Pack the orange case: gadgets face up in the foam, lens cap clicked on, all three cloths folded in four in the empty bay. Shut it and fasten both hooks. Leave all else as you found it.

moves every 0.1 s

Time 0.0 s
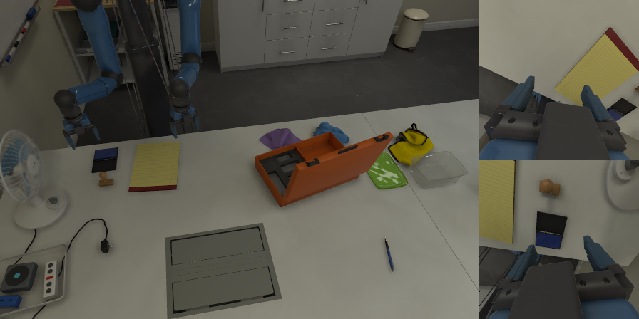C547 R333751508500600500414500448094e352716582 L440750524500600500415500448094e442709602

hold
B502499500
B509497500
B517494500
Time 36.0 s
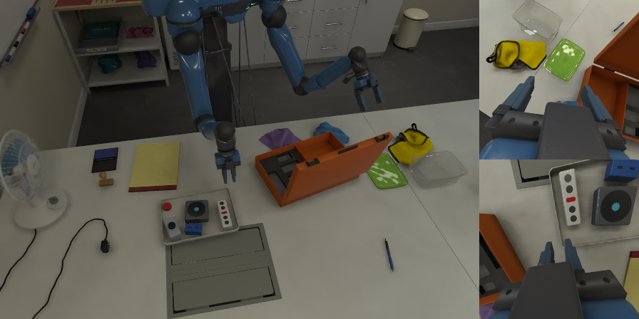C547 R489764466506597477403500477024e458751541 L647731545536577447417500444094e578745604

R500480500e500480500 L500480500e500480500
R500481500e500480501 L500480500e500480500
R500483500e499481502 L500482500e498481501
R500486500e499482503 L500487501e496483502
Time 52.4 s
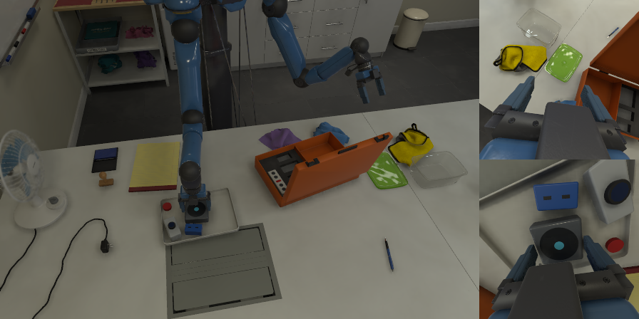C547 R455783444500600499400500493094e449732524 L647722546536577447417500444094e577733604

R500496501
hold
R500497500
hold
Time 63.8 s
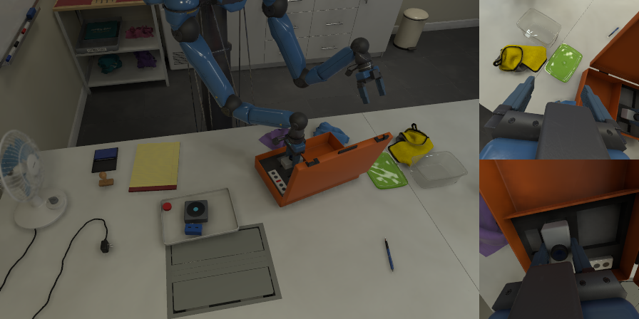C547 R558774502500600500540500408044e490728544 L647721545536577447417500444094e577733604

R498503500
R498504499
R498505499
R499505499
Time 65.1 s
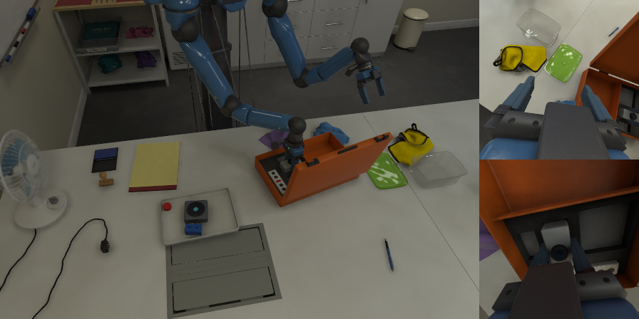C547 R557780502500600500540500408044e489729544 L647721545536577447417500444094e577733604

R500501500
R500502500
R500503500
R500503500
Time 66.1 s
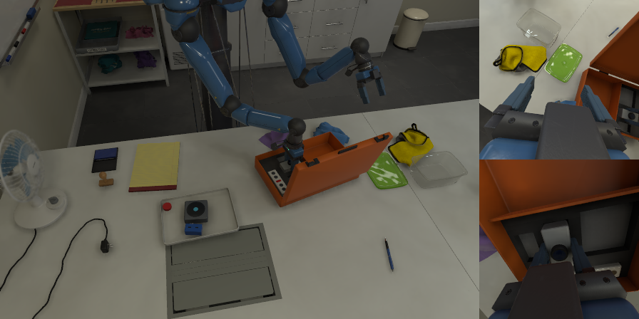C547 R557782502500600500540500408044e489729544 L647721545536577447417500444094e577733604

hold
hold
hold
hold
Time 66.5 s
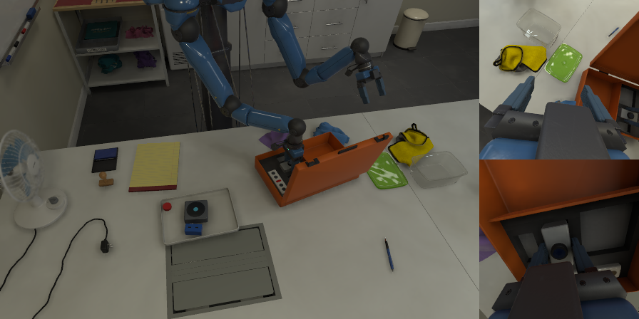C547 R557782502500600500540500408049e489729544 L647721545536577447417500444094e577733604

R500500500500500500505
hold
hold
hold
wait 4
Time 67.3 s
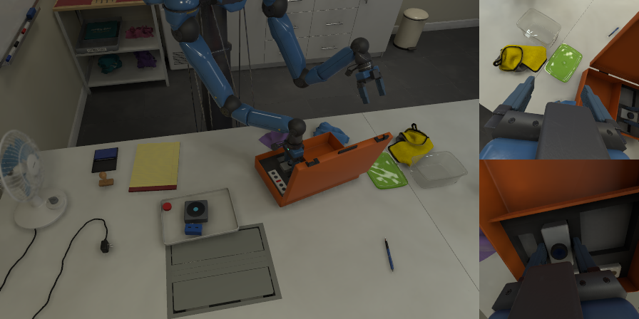C547 R557782502500600500540500408054e489729544 L647721545536577447417500444094e577733604

R500493500
R500486500
R500479501
R498474500500500500504
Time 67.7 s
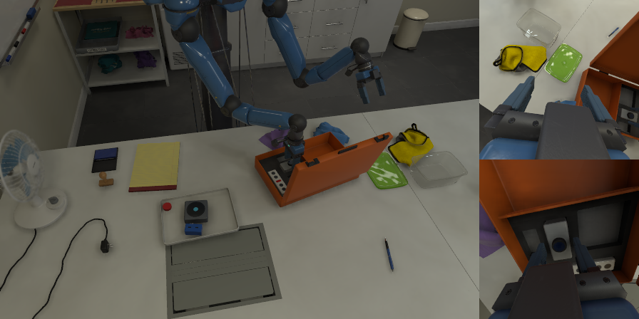C547 R557775502500600500540500408054e489729544 L647721545536577447417500444094e577733604

R494476494500503500500
R488482486500507500507
R480489475500512500500
R473495467500516501503
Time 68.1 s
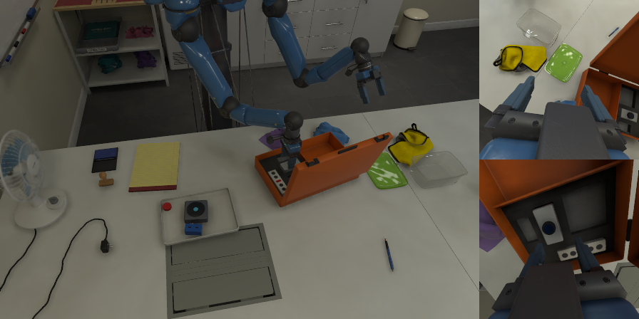C547 R550768494500600500527500404064e488729541 L647721545536577447417500444094e577733604

R471498464500517501500
R470498463500518500503
R470498464500518500500
R471498464500517500503
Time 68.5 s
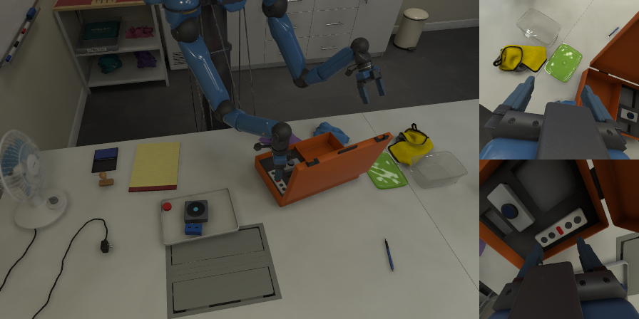C547 R537767477500600500500500400070e483728534 L647721545536577447417500444094e577733604

R470498464500517500500
R469498465500518500500
R469499469500518500500
R469500474499518500500
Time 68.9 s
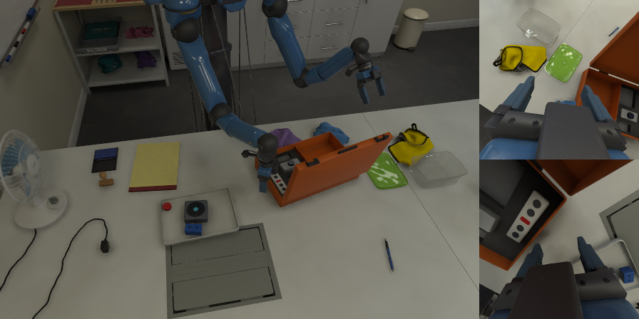C547 R523767463501600501472501404070e478726526 L647721545536577447417500444094e577733604

R468500479499518501500
R466501482500517501503
R466502483500517500500
R467502483500518500500
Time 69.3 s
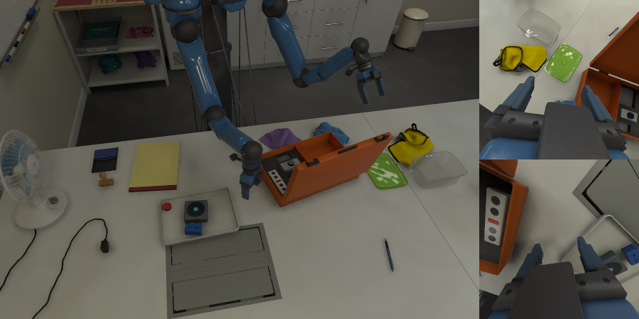C547 R508768454500600500447500415070e472727523 L647721545536577447417500444094e577733604

R467502483500518500500
R466502483500518500500
R466501483500518500500
R467501482499517500500
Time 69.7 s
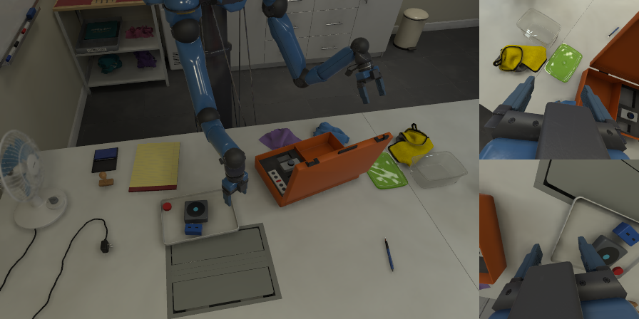C547 R493768446501600500426501433073e466726520 L647721545536577447417500444094e577733604

R466502482499517501500
R466502483500518501503
R467501483500518500500
R467502483500517500500
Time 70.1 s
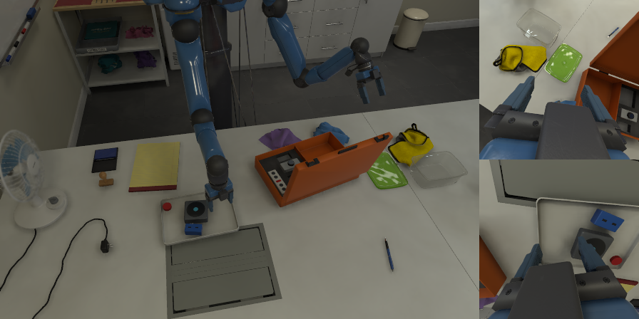C547 R478769439500600500410500456076e460725516 L647721545536577447417500444094e577733604

R466502483500517500500
R467502483500518500500
R469506483500518500500
R471510482499516500500
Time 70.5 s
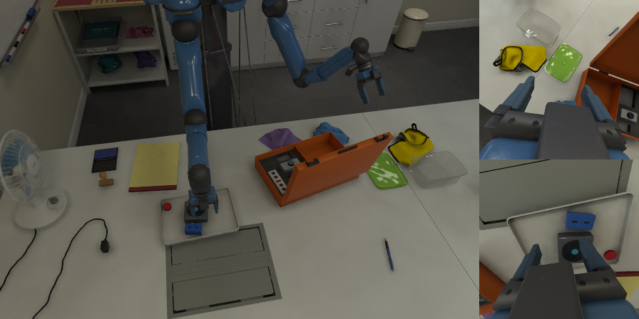C547 R466771432501600501402501478076e454721510 L647721545536577447417500444094e577733604

R474514482499515501500
R476517483500515501500
R481514486500512500500
R487510491500508500500
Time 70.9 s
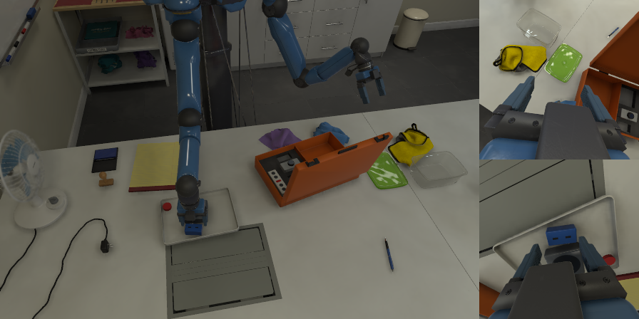C547 R455779424500600501400500501076e450715504 L647721545536577447417500444094e577733604

R493505496499505500500
hold
hold
hold
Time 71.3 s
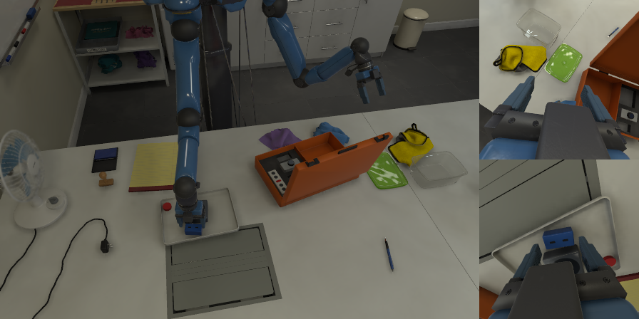C547 R453779423500600500400500505076e449714503 L647721545536577447417500444094e577733604

R500502499
R500505499
R499506499
R499508500
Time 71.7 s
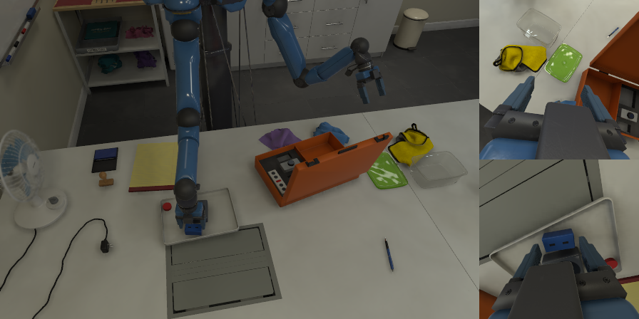C547 R453782423500600500400500504076e449713502 L647721545536577447417500444094e577733604

R500508500
R500508500
R500507500
R500508500
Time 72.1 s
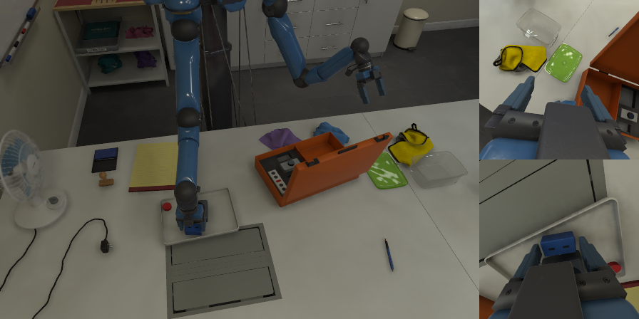C547 R453785423500600500400500504076e449713502 L647721545536577447417500444094e577733604

R500507500
R500504500
hold
hold
hold
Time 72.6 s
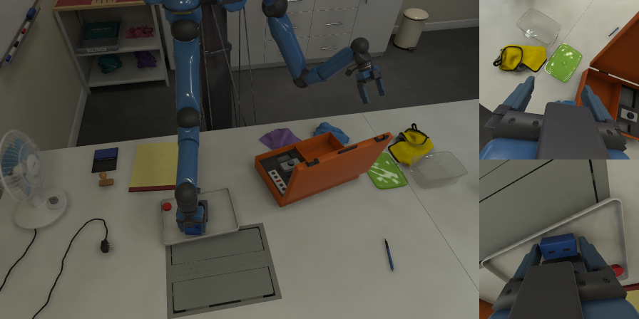C547 R453787423500600500400500504076e449712501 L647721545536577447417500444094e577733604

R500500500500500500493
hold
hold
hold
R500499501500500500493
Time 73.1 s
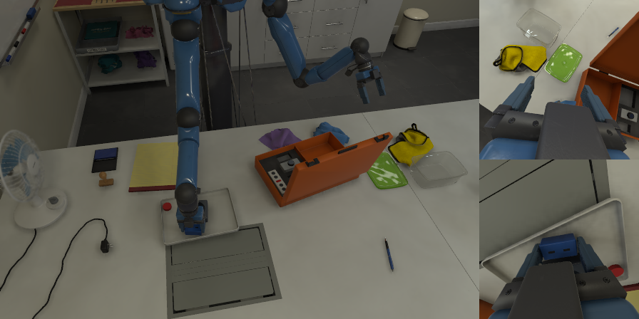C547 R453787423500600500400500504066e449712501 L647721545536577447417500444094e577733604

hold
R500500500500500500493
hold
hold
hold
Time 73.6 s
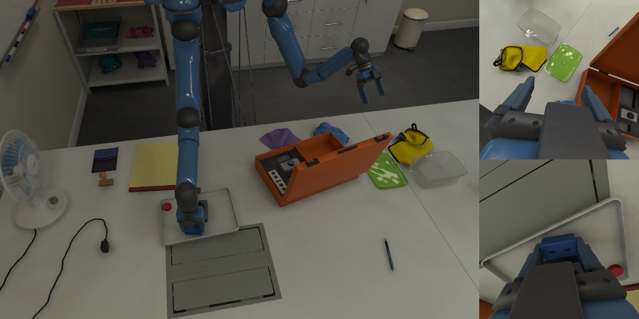C547 R453787423500600500400500504065e449712501 L647721545536577447417500444094e577733604

R500492500
R500484500
R500476501
R501470501
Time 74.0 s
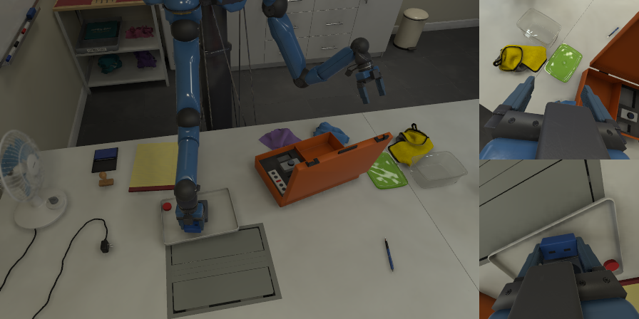C547 R453781423500600500400500504065e449714502 L647721545536577447417500444094e577733604

R506472505500499500500
R513478510500498500500
R524486517500497500500
R533493522500496500500
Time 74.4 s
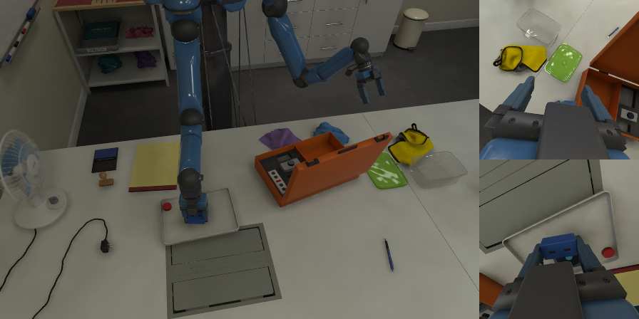C547 R459771427500600499400500502065e452718507 L647721545536577447417500444094e577733604

R537496525499496500500
R537496525499496500500
R536497525499496500500
R536497525499496499500
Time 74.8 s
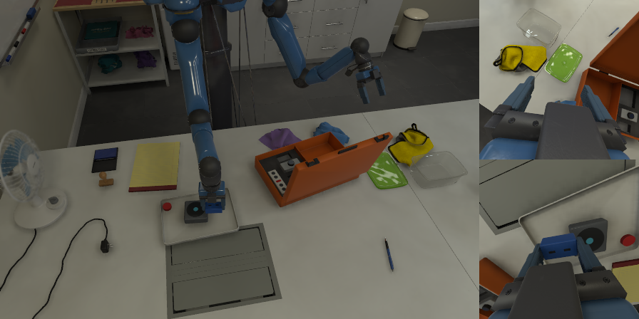C547 R476770438500600497400500495065e458726516 L647721545536577447417500444094e577733604

R537496525499496499500
R537496525499496500500
R537497525500496500500
R537496525499496500500
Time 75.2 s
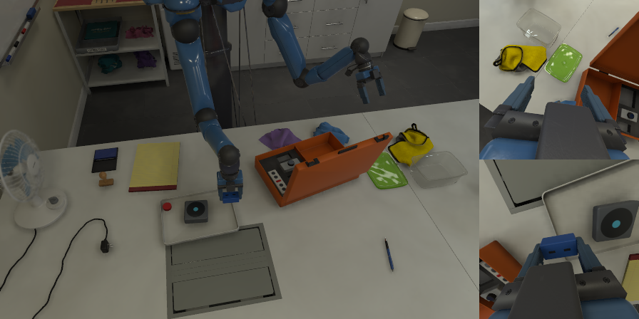C547 R492768449500600496401500489065e464730524 L647721545536577447417500444094e577733604

R536496525499496500500
R536496525499496499500
R537497525499495499500
R536497525499495500500
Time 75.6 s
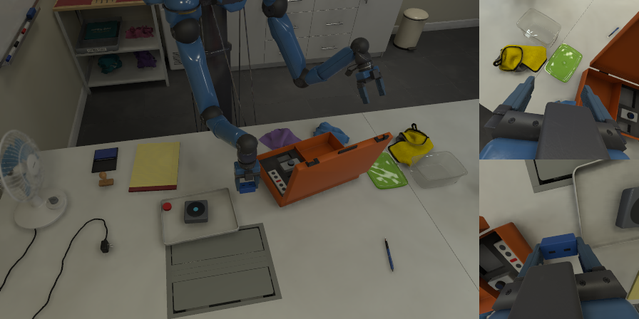C547 R509767461501600494402500482065e469732530 L647721545536577447417500444094e577733604

R533497528500496500500
R531498532500496499500
R528500534500496499500
R526500536500496500500
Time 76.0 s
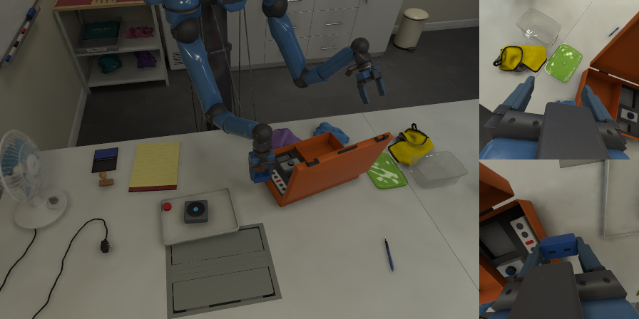C547 R523766474502600493403500476065e474733537 L647722545536577447417500444094e577733604

R525500537500496500500
R525500537501495500500
R525500536501495500500
R524501536500496500500
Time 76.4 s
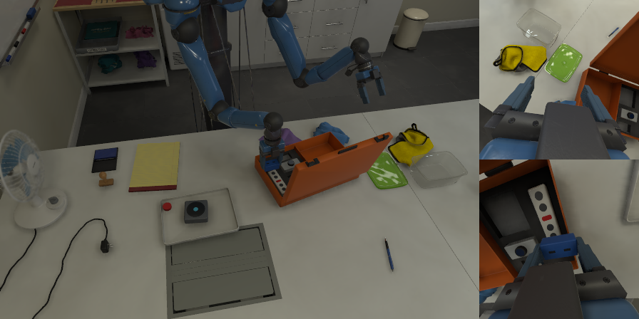C547 R534766491502600493405500469065e476735544 L647721545536577447417500444094e577733604

R525500537500496500500
R525500537500496499500
R525500536500495499500
R524501535501495500500
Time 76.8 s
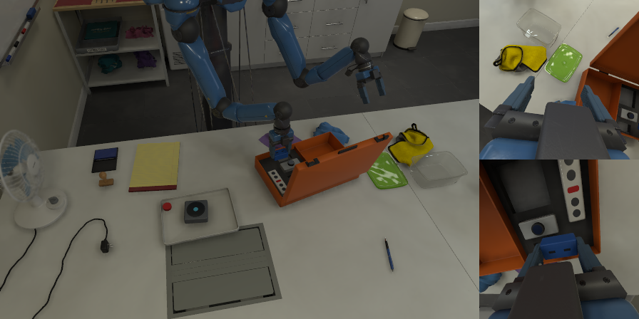C547 R545767507503600493407500463065e480736550 L647721545536577447417500444094e577733604

R519505527502497501500
R512509518502498501500
R505512509503499500500
R501514503504500501500
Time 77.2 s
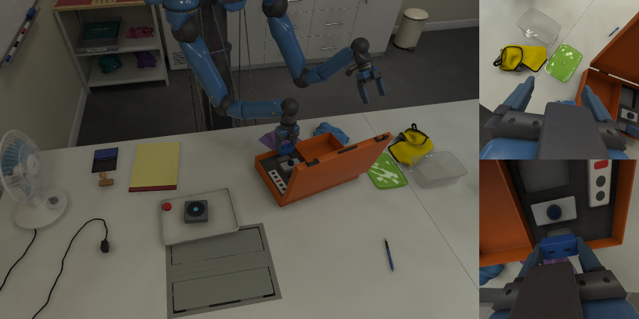C547 R551770516501600496408500460065e482735553 L647722545536577447417500444094e577733604

R499513501503500501500
R499509500502500501500
hold
R500500500
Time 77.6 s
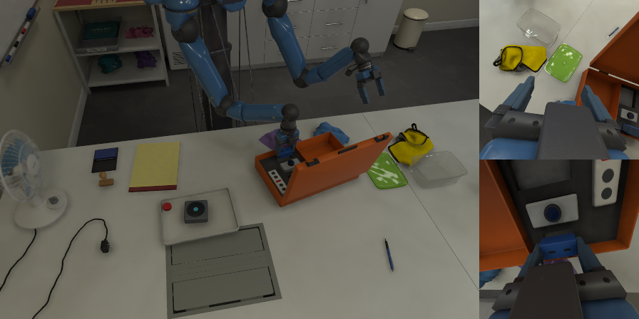C547 R551775516500600500408500460065e482735552 L647721545536577447417500444094e577733604

hold
hold
R500502501
R500504501
R500505501
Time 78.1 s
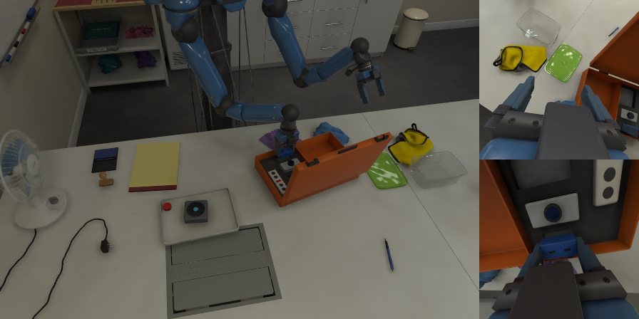C547 R551776517500600500408500460065e482735552 L647721545536577447417500444094e577733604

R500505501
R500505501
R500504500
R500504500
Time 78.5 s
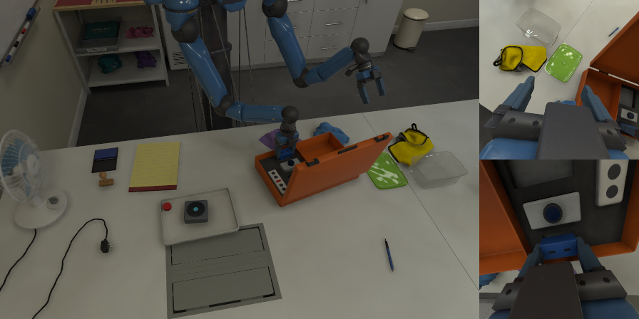C547 R551778517500600500408500460065e481736553 L647721545536577447417500444094e577733604

R500505500
R500505500
R500503500
R500501500
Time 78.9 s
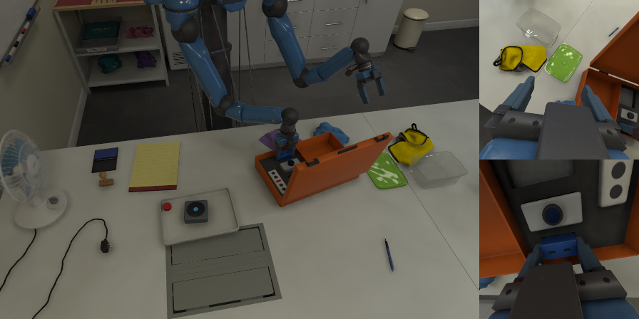C547 R551780517500600500408500460065e481736553 L647721545536577447417500444094e577733604

hold
hold
R499501500
R500503500
R500504500
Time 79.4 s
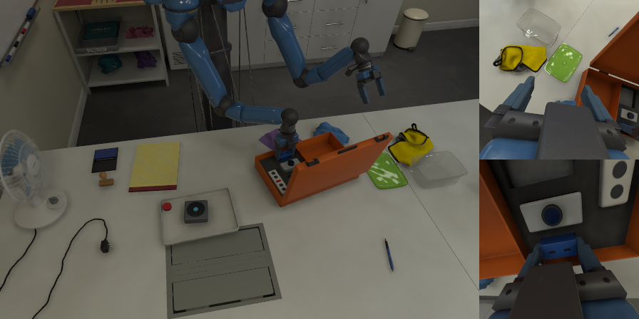C547 R551781517500600500408500460065e481736553 L647721545536577447417500444094e577733604

R500503500
hold
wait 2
R500500501
hold
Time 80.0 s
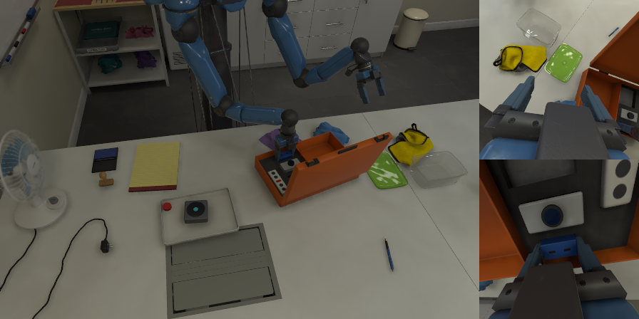C547 R551782517500600500408500460065e481736553 L647721545536577447417500444094e577733604

R500501500500500500510
R499500500500500500508
hold
R500500500
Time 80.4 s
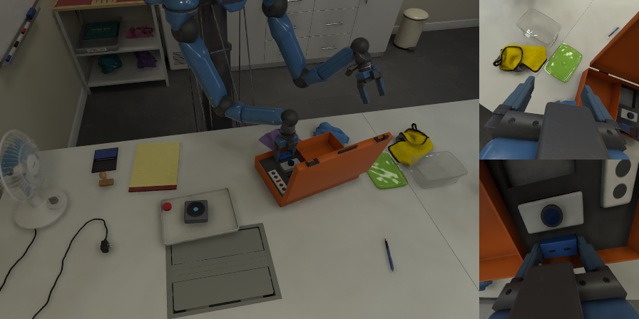C547 R551782517500600500408500460073e481736553 L647721545536577447417500444094e577733604

hold
hold
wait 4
R500494500 L494501499
R500487500 L488503498
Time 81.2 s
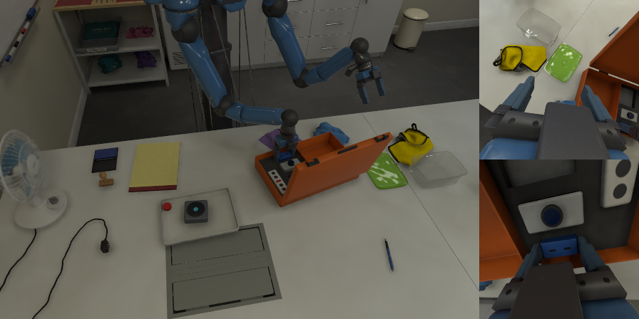C547 R551782517500600500408500460073e481736553 L646722545536577447417500444094e576734604

R499481500 L481505497
R499477499500500500493 L475507496500500500493
R496477494499500499500 L471509494
R490480488498500498500 L469510491501501501484
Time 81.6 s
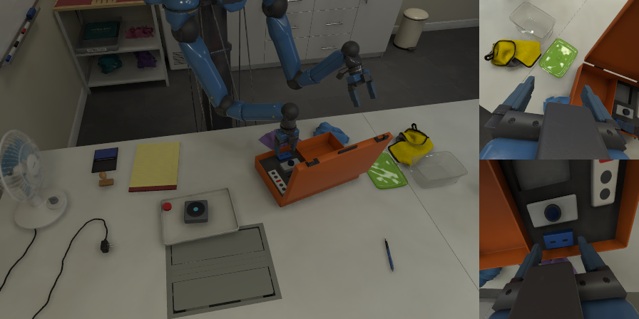C547 R550772516501600499408500460073e482735552 L636725543536577447417500444094e569737606

R482486478497500497500 L465512487502503502500
R476490468496500496493 L461514484502504503480
R473491464495499496500 L459515482502504503500
R473491464494499496493 L459516482502503503491
